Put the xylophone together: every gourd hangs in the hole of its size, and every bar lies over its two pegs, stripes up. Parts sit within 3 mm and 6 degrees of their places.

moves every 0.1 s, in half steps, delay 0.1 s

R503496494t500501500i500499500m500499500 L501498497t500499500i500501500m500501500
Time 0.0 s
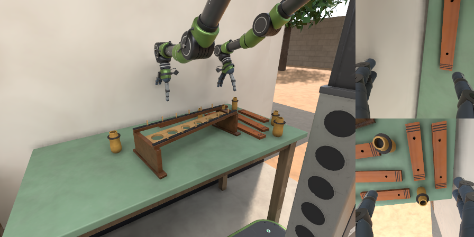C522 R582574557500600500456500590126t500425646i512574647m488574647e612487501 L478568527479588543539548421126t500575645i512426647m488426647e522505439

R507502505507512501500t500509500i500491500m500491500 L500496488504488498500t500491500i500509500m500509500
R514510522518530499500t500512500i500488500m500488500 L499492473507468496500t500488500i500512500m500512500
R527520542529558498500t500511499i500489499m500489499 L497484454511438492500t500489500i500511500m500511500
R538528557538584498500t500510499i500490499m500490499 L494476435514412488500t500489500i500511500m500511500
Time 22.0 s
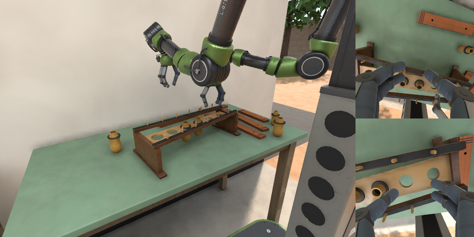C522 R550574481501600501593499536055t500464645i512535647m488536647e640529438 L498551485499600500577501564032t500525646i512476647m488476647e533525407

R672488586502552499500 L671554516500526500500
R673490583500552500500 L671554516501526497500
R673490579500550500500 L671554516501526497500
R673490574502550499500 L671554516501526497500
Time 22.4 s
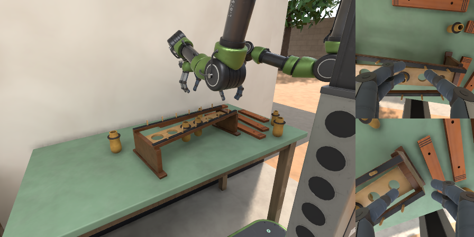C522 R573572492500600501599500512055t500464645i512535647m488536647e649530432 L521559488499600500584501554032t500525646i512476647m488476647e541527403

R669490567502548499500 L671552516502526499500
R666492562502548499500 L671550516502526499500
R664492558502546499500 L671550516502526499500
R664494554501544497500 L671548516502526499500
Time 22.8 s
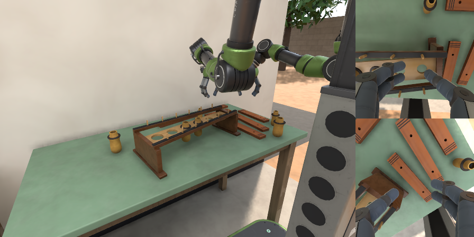C522 R602570505500600501599500483055t500464645i512535647m488536647e652529422 L551568491499600500592501540032t500525646i512476647m488476647e548528400

R663494552501542497500 L672548518501526497500
R664494550499542498500 L673546517499526498500
R667494548500542500500 L673544517499526498500
R671494546500544500500 L673542517502526499500
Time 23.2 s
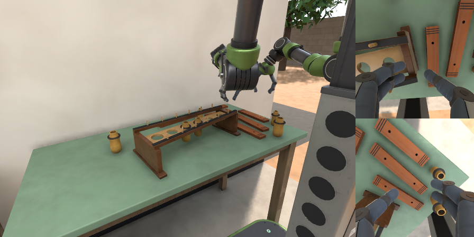C522 R624570512500600501593500464055t500464645i512535647m488536647e650529421 L574575494499600500596501529032t500525646i512476647m488476647e551527403

R672496543501544497500 L673540517502526499500
R667496539499542498500 L673538517502526499500
R646498530499536498500 L674534519501526497500
R618498524499528498500 L673532517501526497500
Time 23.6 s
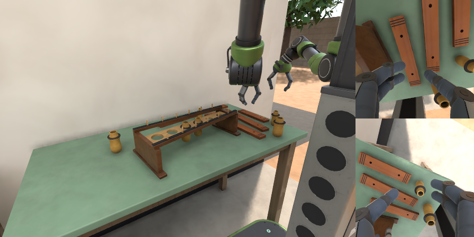C522 R652569520499600500581501441055t500464645i512535647m488536647e648530427 L604582497499600500599501513032t500525646i512476647m488476647e561524414

R576498513 L669528517501526497500
R541498507 L658524514501524497500
L630516513502520499500
L598508508502516499500
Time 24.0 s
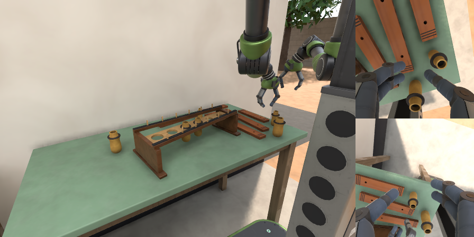C522 R664569522499600500575500434055t500464645i512535647m488536647e649530431 L627587500499600500600501501032t500525646i512476647m488476647e571518423

L559502504
R498498496502500499500
hold
hold
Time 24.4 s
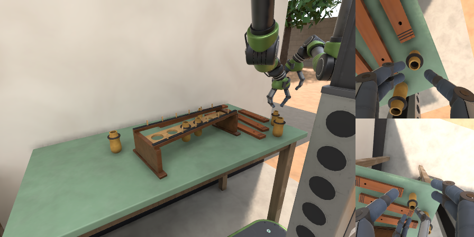C522 R665569522500600500575500434055t500464645i512535647m488536647e649530431 L639588501499600500600501494032t500525646i512476647m488476647e579512430

hold
hold
hold
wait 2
R496496497 L496498497
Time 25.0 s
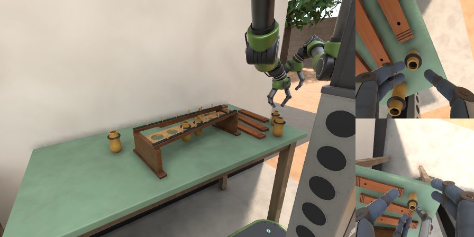C522 R665569522500600500575500434055t500464645i512535647m488536647e649530431 L640588501500600500600500494032t500525646i512476647m488476647e579512430

hold
hold
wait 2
L500516496
L499532494499500498500
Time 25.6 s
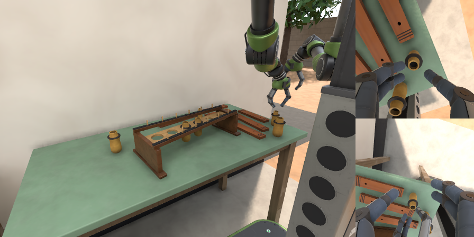C522 R665569522500600500575500434055t500464645i512535647m488536647e649530431 L639588501500600500600500494032t500525646i512476647m488476647e579512430

L499546494
L497550495
L498542496
L499532498
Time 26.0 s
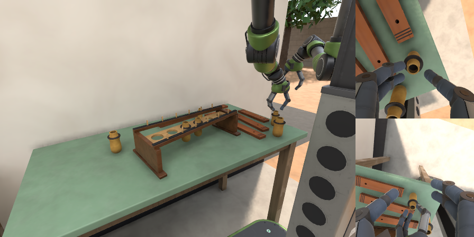C522 R665569522500600500575500434055t500464645i512535647m488536647e649530431 L639594501500600500600500494032t500525646i512476647m488476647e580510431

L498520496
hold
hold
hold
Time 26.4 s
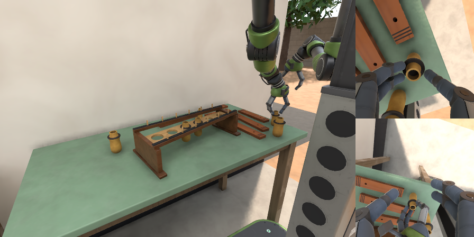C522 R665569522500600500575500434055t500464645i512535647m488536647e649530431 L639598501500600500600500494032t500525646i512476647m488476647e581509433

hold
Lt500495500i500505500m500505500
L501500497
Lt500495500i500505500m500505500
Lt500495500i500505500m500505500
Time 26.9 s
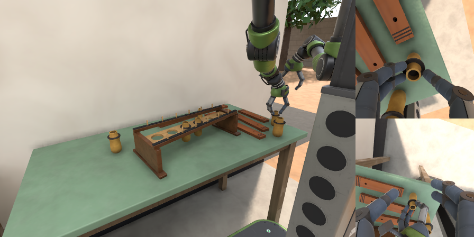C522 R665569522500600500575500434055t500464645i512535647m488536647e649530430 L639599501500600500600500494025t500522646i512479647m488479647e581509433

Lt500495500i500505500m500505500
Lt500495500i500506500m500506500
Lt500498499i500502499m500501499
Lt500493497i500506498m500505498
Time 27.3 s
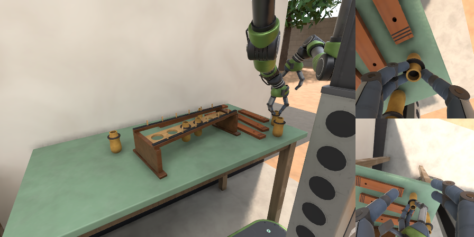C522 R665569522500600500575500434055t500464645i512535647m488536647e649530431 L640599501500600500600500494018t500518646i512483648m488484647e581508434

Lt500487494i500510496m500509496
L497496499t500483493i500513495m500513495
L495480498
L485462501500496500500t500485494i500513495
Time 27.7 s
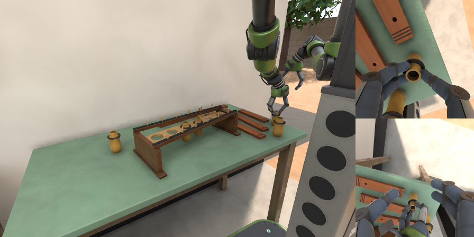C522 R665569522500600500575500434055t500464645i512535647m488536647e649530431 L639599501500600500600500494015t500516645i512483647m488484646e581509433

L459442504500490500500
L427430508500484500500
L392420507500476500500
L365414503500470500500
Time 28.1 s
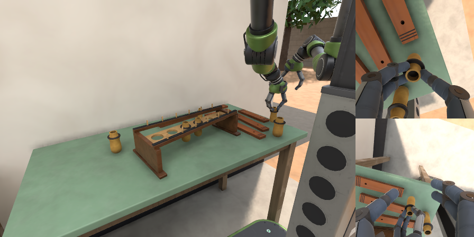C522 R665569522500600500575500434055t500464645i512535647m488536647e649530430 L633590502501600500600499499015t500516645i512483647m488484646e574515427

L347414495500466500500
L335416485501466502500
L331420474501466502500
L330426463499466503500
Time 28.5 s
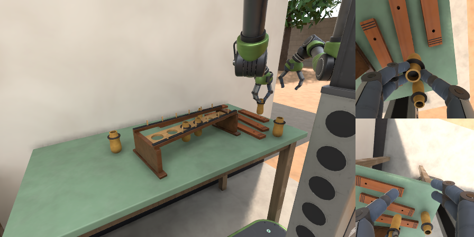C522 R664569522500600500575500434055t500464645i512535647m488536647e649530431 L610578502501600500599499516015t500516645i512483647m488484646e561523416

L328432453498466501500
L328440444498466501500
L328446435498468501500
L328454427499468503500
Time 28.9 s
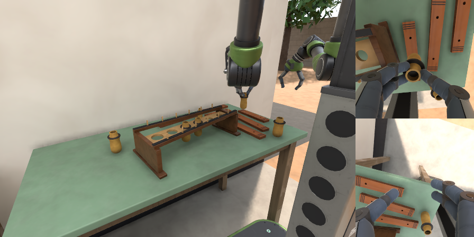C522 R665569522500600500575500434055t500464645i512535647m488536647e649530431 L584567495501600500594499534015t500516645i512483647m488484646e553527403

L329464420499470503500
L332476414499470503500
L340494412498472501500
L354514416498474501500
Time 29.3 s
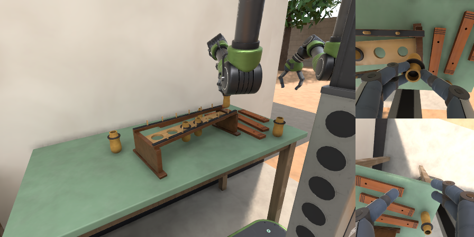C522 R665569522500600500575500434055t500464645i512535647m488536647e649530431 L558562483501600500587499549015t500516645i512483647m488484646e549529390

L390538432498480501500
L428554455
L463548474
hold
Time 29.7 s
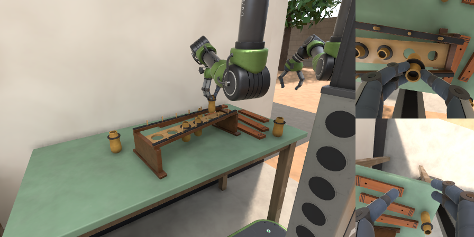C522 R664568522500600500575500434055t500464645i512535647m488536647e649530431 L541567474501600500582499557015t500516645i512483647m488484646e550530382

hold
L499504498
hold
hold
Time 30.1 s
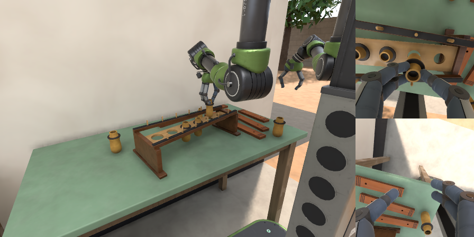C522 R664569522500600500575500434055t500464645i512535647m488536647e649530431 L540570473500600500582500558015t500516645i512483647m488484646e550530382

L499508498499500503500
L499518498500500504500
L501536497
L501550497
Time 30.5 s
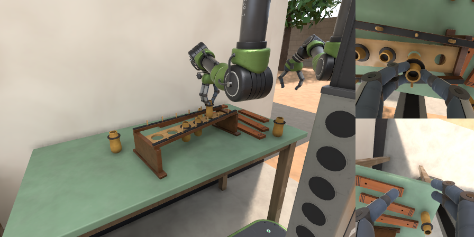C522 R664568522500600500575500434055t500464645i512535647m488536647e649530431 L540571473499600499582501558015t500516645i512483647m488484646e550530382

L501562497
L501568497
L501566497
L501560497t500486494i500514494
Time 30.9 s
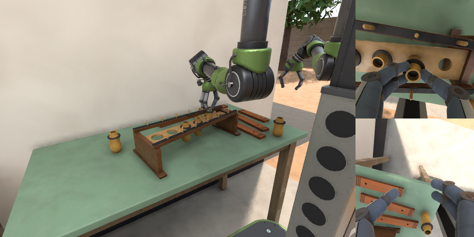C522 R664569522500600500575500434055t500464645i512535647m488536647e649530431 L540582473498600499582502558015t500516645i512483647m488484646e551530380

L501546497
L499534498
hold
hold
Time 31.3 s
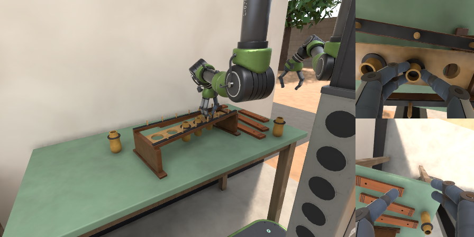C522 R664569522500600500575500434055t500464645i512535647m488536647e649530431 L540588473498600499582502558015t500516645i512484646m488484646e551530380

L501502497
L501500497
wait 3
Lt500489496i500510496m500509496
L499502498t500496499i500504499m500503499
Lt500501500i500499500m500499500
L499496498t500502500i500498500m500498500
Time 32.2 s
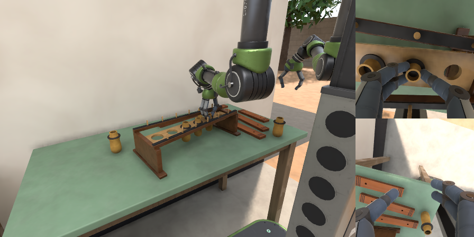C522 R664569522500600500575500434055t500464645i512535647m488536647e649530431 L540589473498600500582502558016t500516645i512483647m488483646e551530380

L499470498t500503500i500497500m500497500
L498436505t500504500i500496500m500496500
L497404531500498500500t500505500i500496500m500495500
L494392565500496500500
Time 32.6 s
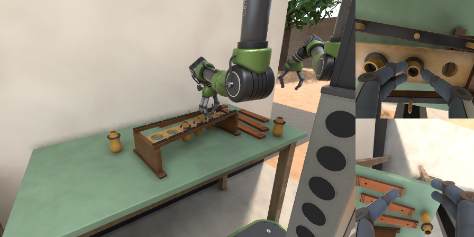C522 R664569522500600500575500434055t500464645i512535647m488536647e649530431 L540582474498600500582502558026t500521645i512478647m488479646e550530381

L490422610500494500500t500503500
L486464645500492500500
L485510665500490500500
L485536668502490499500
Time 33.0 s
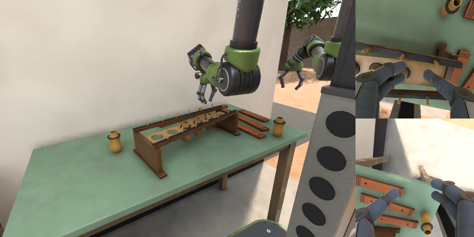C522 R664568522500600500575500434055t500464645i512535647m488536647e649530431 L538573490498600499580502560030t500524645i512477647m488477647e547529394

L485550661502490499500
L487552646502492499500
L486552629502492499500
L490550610
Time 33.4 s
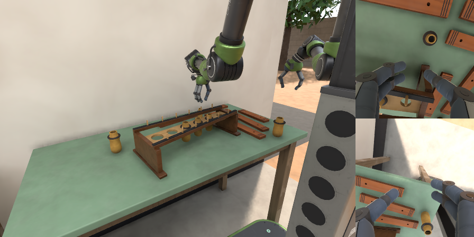C522 R664569522500600500575500434055t500464645i512535647m488536647e649530431 L536580515499600499577502564030t500524645i512477647m488477647e542523417

L491548580
L495544553503496501500
L496532525
hold
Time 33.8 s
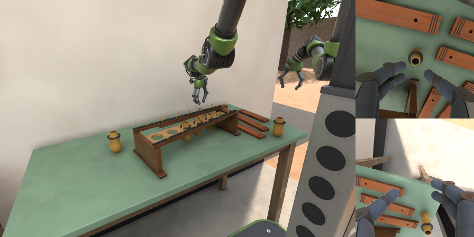C522 R665569522500600500575500434055t500464645i512535647m488536647e649530430 L535588528499600499575501566030t500524645i512477647m488477647e539514433

R500498496 L498506501
L501500497502500499500
L501500497
hold
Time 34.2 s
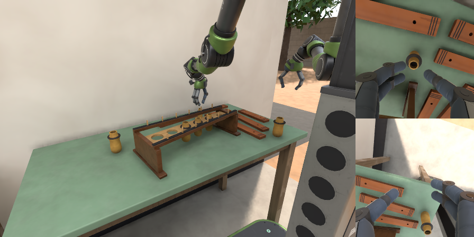C522 R665569522500600500575500434055t500464645i512535647m488536647e649530430 L535589529499600500575501566030t500524645i512477647m488477647e539513435

hold
L498516496i500501500
L500532496
L500544496
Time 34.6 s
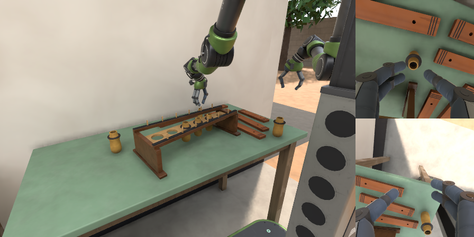C522 R665569522500600500575500434055t500464645i512535647m488536647e649530430 L535591529500600500575501566030t500524645i512477647m488477647e539513435

L500546496502500499500
L499540498
L498532496
L498520496
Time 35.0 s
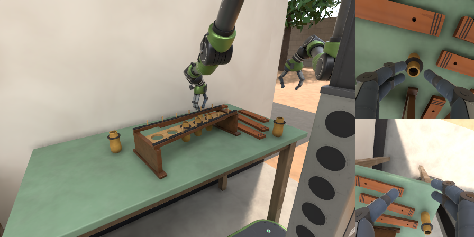C522 R665569522500600500575500434055t500464645i512535647m488536647e649530430 L535598529500600500575500566030t500524645i512478647m488477647e538511438

hold
hold
hold
L501498497
hold
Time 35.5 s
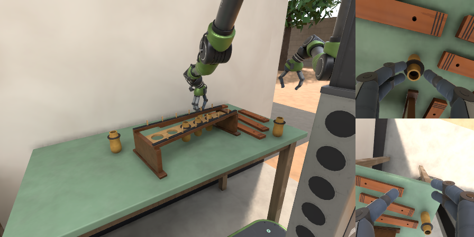C522 R665569522500600500575500434055t500464645i512535647m488536647e649530430 L535600529500600500575500566030t500524645i512478647m488477647e538510439

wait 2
L501500497t500496500i500505500m500505500
hold
Li500505500m500505500
Lt500496501i500505500m500505500
Li500505500m500505500
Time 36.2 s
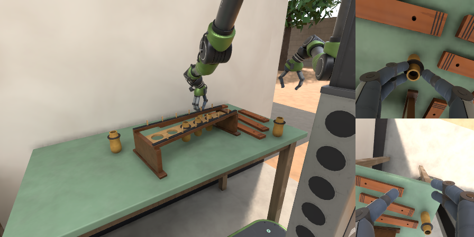C522 R665569522500600500575500434055t500464645i512535647m488536647e649530430 L535600529500600500575500566021t500520645i512483647m488482647e538510439

Lt500496500i500506500m500505500
Li500501500m500505500
Lt500499500m500505500
Lt500495498i500504498m500502499
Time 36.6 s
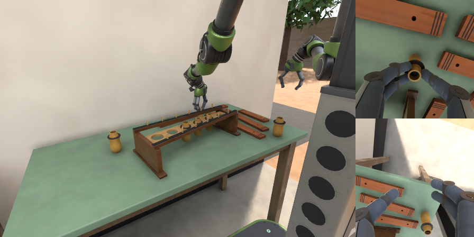C522 R665569522500600500575500434055t500464645i512535647m488536647e649530430 L535600529500600500575500566015t500518646i512485647m488486647e538510439

L499496498t500489496i500510497m500506497
L504478498t500487495i500511496m500508496
L508456498500502500500
L520426491500504500500
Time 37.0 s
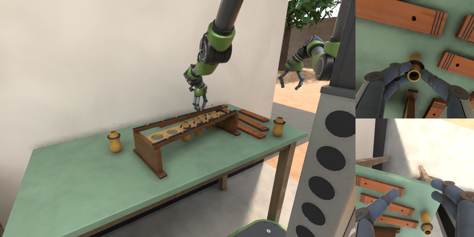C522 R665569522500600500575500434055t500464645i512535647m488536647e649530430 L535599529500600500575500566013t500516645i512487647m488487646e538510439

L530404484500506500500m500509497
L539390467500506500500
L543384454500506500500t500487495i500511496m500510496
L544382435500506500500t500485494i500512495m500511495
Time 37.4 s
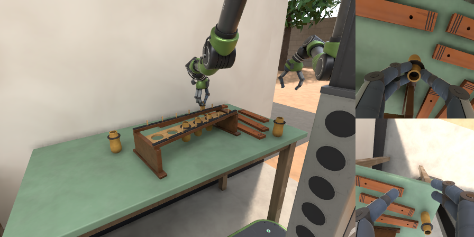C522 R665569522500600500575500434055t500464645i512535647m488536647e649530430 L539587527500600500576500565012t500516645i512487647m488487646e541515432

L544382419500506500500t500484493i500513495m500512495
L545388398497508499500
L544396380497508499500
L547414360497508499500t500485494
